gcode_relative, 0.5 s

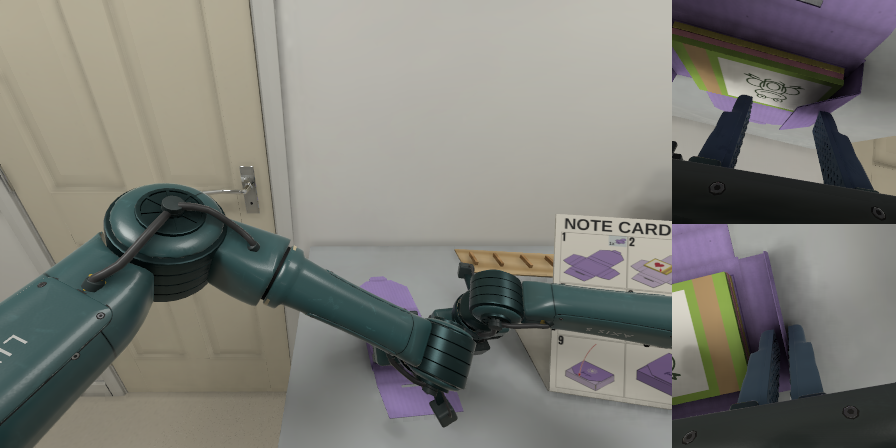R 477 -251 16, 42 -6 -90, 1 -100 7, 10. L 464 -133 49, 71 1 -71, -4 100 -3, 50. Base. Camera 120 -6 458, 89 -5 -45, -6 -100 0

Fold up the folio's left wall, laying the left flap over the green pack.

T1 G91 G1 X0.8 Y-4.0 Z8.0 A4.2 B0.3 C0.1 S9.9
T2 G91 G1 X1.0 Y-0.7 Z-7.7 A1.7 B-0.1 C0.0 S50.3
